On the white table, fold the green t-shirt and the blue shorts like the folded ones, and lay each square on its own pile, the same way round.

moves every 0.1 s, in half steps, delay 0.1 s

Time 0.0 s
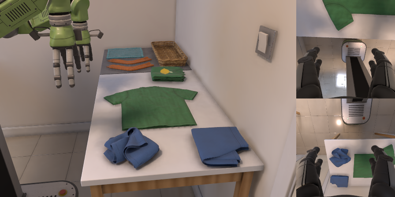C527 R437572430500600500487500599126t518426647i518574647m482574647r482426647e368537413 L428592512500600500513500401126t518574647i518426647m482426647r482574647e354549512

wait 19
B503501500
B512503500
R501500502 L501500502 B524507500
B536510501
B544513501
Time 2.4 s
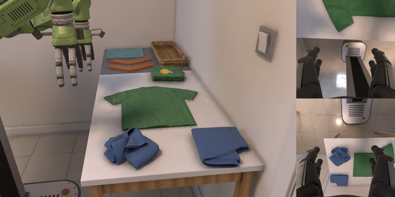C527 R440571431501600500487500599126t518426647i518574647m482574647r482426647e373537415 L431591513501600500513500401126t518574647i518426647m482426647r482574647e359549514

B550514500
B553515500
B553515501
R493498497 B549514501
B543513500
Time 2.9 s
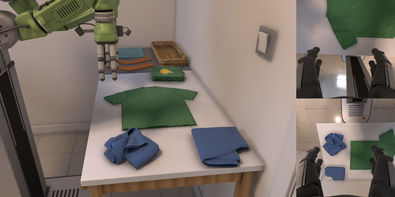C527 R469572444499600500487500599126t518426647i518574647m482574647r482426647e399537427 L460592525500600500513500401126t518574647i518426647m482426647r482574647e385549525

B535510500
B525507501
B514504501
hold
hold
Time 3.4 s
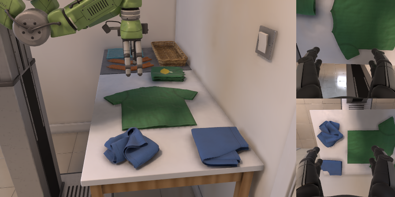C527 R485572451499600500487500599126t518426647i518574647m482574647r482426647e414537434 L476592533500600500513500401126t518574647i518426647m482426647r482574647e400549533

hold
hold
hold
hold
hold
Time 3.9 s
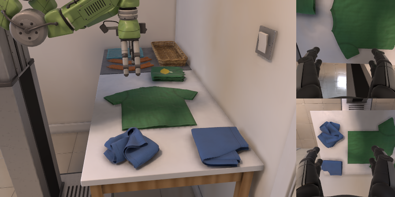C527 R484572450500600500487500599126t518426647i518574647m482574647r482426647e415537434 L475591532500600500513500401126t518574647i518426647m482426647r482574647e401549533

hold
hold
hold
R497502499 L497502499
R500512500e500514500 L500512500e500514500
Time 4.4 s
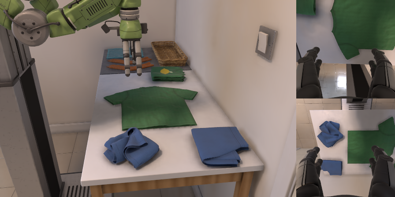C527 R484572450500600500487500599126t518426647i518574647m482574647r482426647e415537434 L475592532500600500513500401126t518574647i518426647m482426647r482574647e401549533

R500526500e500528500 L500526500e500528500
R500540500e500540500 L500540500e500538500
R500550500e500548500 L498550501e498544501
R497552499e500550500 L497552499e498548501
R497546499e500548500 L497546499e500548500
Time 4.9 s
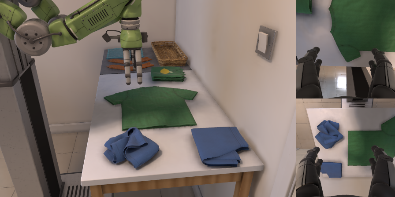C527 R485581450500600500487500599126t518426647i518574647m482574647r482426647e415546434 L475600532500600500513500401126t518574647i518426647m482426647r482574647e401557533

R497544499e500546500 L499544498e500546500
R498542501e500542500 L500542500e500544500
R498542501e500542500 L498542501e500542500
R497542499e500542500 L498540501e500542500
R499542498e500542500 L497542499e500542500
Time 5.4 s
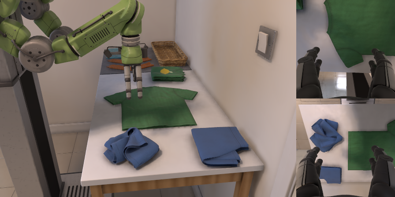C527 R484595450500600500487500599126t518426647i518574647m482574647r482426647e415561434 L475614532500600500513500401126t518574647i518426647m482426647r482574647e401572533

R500538500e500540500 L499538498e500540500
R498536501e500536500 L499536498e500538500
R497528499e500530500 L500528500e502534499
R499516498e503520501 L498516501e503524501
Re500506500 Le500508500
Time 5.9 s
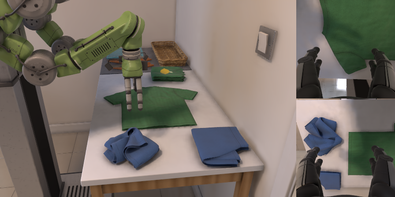C527 R484604450500600500487500599126t518426647i518574647m482574647r482426647e415569434 L475624532500600500513500401126t518574647i518426647m482426647r482574647e401581533

Re500500500 Le500500500
Re500502500 Le503500501
R498500501
hold
R498502501t500505500i500495500m500495500r500505500 L496502498500498500500t500494500i500506500m500506500r500494500
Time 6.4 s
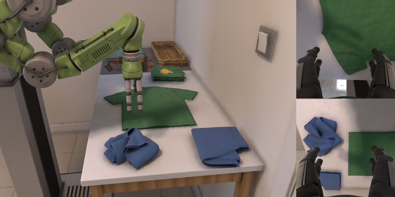C527 R485604450500600500487500599126t518426647i518574647m482574647r482426647e415569434 L475624532500600500513500401126t518574647i518426647m482426647r482574647e401581533

R495504503t500511500i500489500m500489500r500511500 L493502497500496500500t500489500i500511500m500511500r500489500
R493506504t500512500i500489500m500489500r500511500 L489502495500494500500t500488500i500512500m500512500r500488500
R494510506t500510499i500489499m500489499r500511499 L487502494500494500500t500491500i500511500m500511500r500489500
R494510506t500507500i500489500m500489500r500511500 L486502493500492500500t500494500i500511500m500511500r500489500
R493510507t500505500i500489500m500489500r500511500 L487504492500492500500t500495500i500511500m500511500r500489500
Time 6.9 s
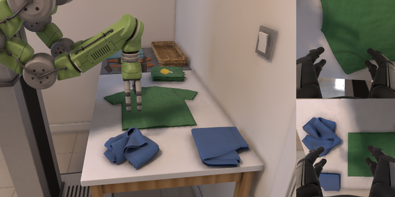C527 R484606451500600500487500599106t518439647i518561647m482561647r482439647e414571434 L473624532500600500517500401106t518561647i518439647m482439647r482561647e399582533

R494512509t500505500i500488500m500488500r500512500 L486504493500490500500t500495500i500511500m500511500r500489500
R494512509t500506500i500489500m500489500r500511500 L483504492500490500500t500493500i500511500m500511500r500489500
R492512510t500507500i500489500m500489500r500511500 L483504492500490500500t500492500i500511500m500511500r500489500
R492512510t500508500i500488500m500488500r500512500 L482504491500488500500t500492500i500511500m500511500r500489500
R492514510t500509500i500488500m500488500r500512500 L482504491500488500500t500492500i500512500m500512500r500488500
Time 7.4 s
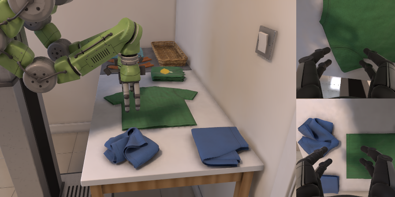C527 R482610454500600500487500599078t518449647i518543647m482543647r482457647e413575433 L469626529500600500527500404077t518550647i518457647m482457647r482543647e394583533

R492514510t500509500i500490500m500490500r500510500 L482504491500488500500t500491500i500510500m500510500r500490500
R492514510t500509500i500495500m500495500r500505500e492508496 L482506491500488500500t500491500i500505500m500505500r500495500
R492514510t500510500i500497500m500497500r500503500e492504496 L481504489500488500500t500490500i500504500m500504500r500496500
R491516511t500503500i500494499m500494499r500506499e492506496 L479504490500488500500t500500499
R491516511t500512498i500480495m500480495r500520495e495512496 L482504491500488500500t500492499i500515497m500515497r500485497e491502504
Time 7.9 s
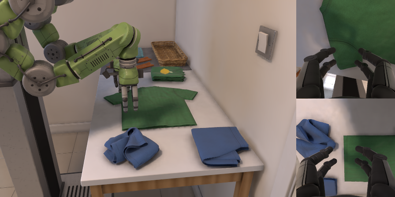C527 R480614457500600500487500599052t518464647i518532647m482532647r482468647e412577432 L464627526500600500538500408053t518537647i518468647m482468647r482532647e389585535

R491514511t500504500i500499500m500499500r500501500e499506498 L482504491498488501500t500497500i500501500m500501500r500499500e484498506
R492514510t500509499i500494499m500494499r500506499 L481506489498488501500t500495500i500498500m500498500r500502500
R491514508t500499501i500510502m500510502r500490502 L481506489500488500500t500498500
R492514510 L482504491500488500500t500498500
R492514510500502500500 L483504492500488500500
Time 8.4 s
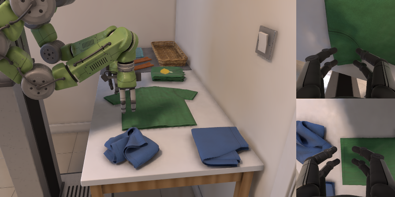C527 R478618460500600500487500599039t518471646i518526646m482526646r482474646e411580431 L459628524500600500549500413046t518532646i518470647m482470647r482530647e385585536

R494512509 L483504492500490500500
R494512509 L484504491500490500500
R493512507 L484504491500490500500
R493510507 L487504492500492500500
R496508508 L487504494500492500500
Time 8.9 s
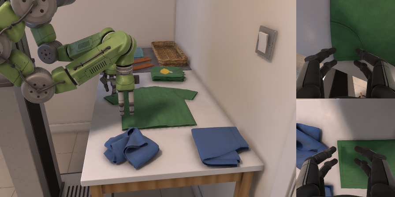C527 R476621462500600500487500599045t518469647i518530646m482530646r482470646e410582431 L454629521500600500557500418046t518531646i518469646m482469646r482531646e382586538

R494508506 L488502493500494500500
R496508505 L489502495500494500500
R498506504 L492502496500494500500
R498502501
hold
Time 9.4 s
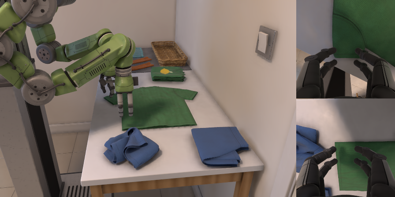C527 R475623464500600500488500599045t518469647i518530646m482530646r482470646e410583430 L452630520500600500562500422046t518531646i518469646m482469646r482531646e380586540

hold
hold
R494506499 L495500496498500501500
R490512499 L492500491
R487514499499500503500 L489502488498500504500
R486516500 L487506487
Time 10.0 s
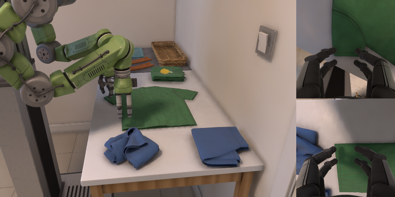C527 R474625463499600500487500599045t518469647i518530646m482530646r482470646e409584430 L451630519500600499562500422046t518531646i518469646m482469646r482531646e380586540

R484520498499500503500 L488508486498500504500
R487522499501500504500 L489508488
R489524498501500504500 L491510489497500502500
R489524498499500503500 L492512491495502503500
R493524500 L494512492
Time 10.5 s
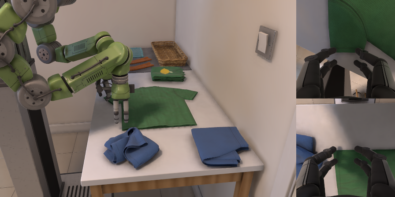C527 R470631463496600500487500599045t518469647i518530646m482530646r482470646e407586428 L448633515496600497562500421046t518531646i518469646m482469646r482531646e379587542

R494522502 L496512493
R496518501 L497512495
R496516498 L498510497
L497508499
R498502501
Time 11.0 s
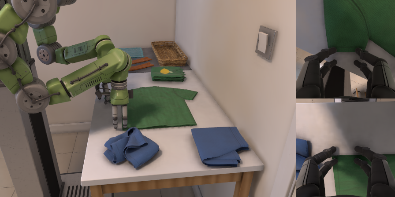C527 R469636463496600499487500599045t518469647i518530646m482530646r482470646e405589427 L447636514496600496561500421046t518531646i518469646m482469646r482531646e379588543

hold
R500500500
hold
R500502500 L500502500
L500504500
R500502500 L500504500
R499504498 L500506500
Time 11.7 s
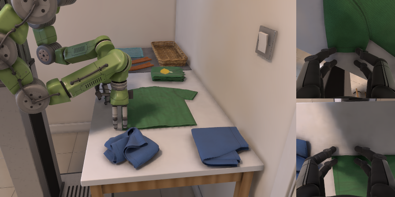C527 R469637463496600500487500599045t518469647i518530646m482530646r482470646e405589427 L447637514496600496561500421046t518531646i518469646m482469646r482531646e379588543

L500506500
L499506498
R500502500 L500506500500500500500
Li500500501
R500502500 L500504500
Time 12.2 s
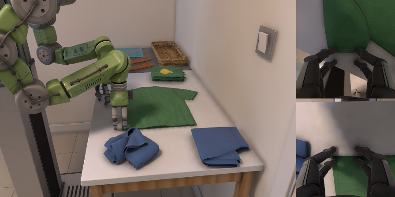C527 R469637463496600500487500599045t518469647i518530646m482531646r482470646e405589427 L447637514496600497562500421046t518531646i518469646m482469646r482531646e379588543

R500504500
Rr500499500
Rm500501501 Li500500501
R500504500
Rr500499501
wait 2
R500504500t500502500i500498500m500498500r500502500 Lt500497500i500504500m500505499r500495499
R499504503t500507498i500490498m500490498r500510498 L500506500t500488497i500517496m500517496r500483496
R499504506t500504500i500496500m500496500r500504500 Lt500478493i500531489m500531489r500469489
R499504506t500509498i500487497m500487497r500513497 L500504500t500471488i500540481m500539481r500461481
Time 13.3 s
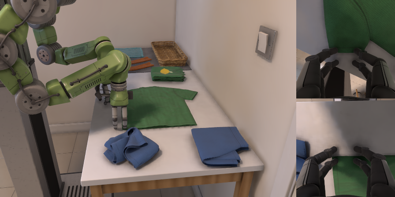C527 R469638464496600500487500599035t518474646i518525645m482525646r482475646e405590427 L447638514496600497562500421021t518520644i518483643m482484643r482516643e379588543

Rt500500501i500500501m500500501r500500501 Lt500477491i500530486m500530486r500470486
R498502504t500504499i500494499m500494499r500506499 L499500498t500489497i500513496m500513496r500487496
R499502506t500511497i500485496m500485496r500515496 L499502498t500491498i500510498m500510498r500490498
R499502506t500501500i500500501m500500501r500500501 L500504500t500499501i500501502m500500502r500500502
Rt500507499i500491498m500491498r500509498 L500506500t500505503i500491505m500490505r500510505
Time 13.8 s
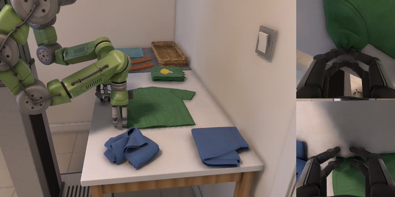C527 R469638465496600499487500599015t518483644i518514644m482514644r482485644e406590427 L447638514496600496562500421001t518511643i518494641m482494641r482506641e379589543

R501502504t500497502i500507503m500506503r500494503 Lt500508504i500487506m500487505r500513505
R499502506i500500501m500501501r500499501 Lt500507504i500490504m500490504r500510504
R499502506t500507498i500488496m500489497r500511497 L498508501t500507504i500490504
R499504506t500503501i500499501m500500502r500500502 L498508501t500505502i500495502m500500501r500500501
R501504504r500499502 Lt500495499i500509498m500514495r500486495
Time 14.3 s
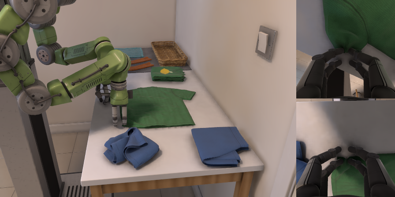C527 R468638466496600499487500599006t518487645i518509644m482509644r482490644e407590427 L447638514497600497562499421010t518513645i518487644m482483647r482517647e379589543

R501502504t500503499i500496499m500496499r500504499 L498508501t500485493i500524489m500529486r500471486
R499504506t500500501i500501501m500502502r500497502 L498506501t500475486i500535478m500538475r500462475
Rt500503501i500498501m500500502r500501502 Lt500477487i500532479m500530480r500470480
R499502503 Lm500529481r500471481
R499504503t500504500i500497501m500499502r500501502 L498506501
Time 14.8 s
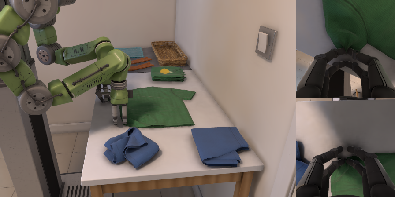C527 R468638467496600500488500599007t518488647i518511646m482508645r482490645e407590427 L447638514496600496562499421000t519509643i518493643m482495642r482505642e379589543

R499506503499500503500t500506500i500496500m500498501r500502501
R498506501i500495500m500497501r500503501
Rt500505500i500495500m500497501r500498501
Rt500506500i500495500m500496501
R499506498i500494499m500495500r500499500
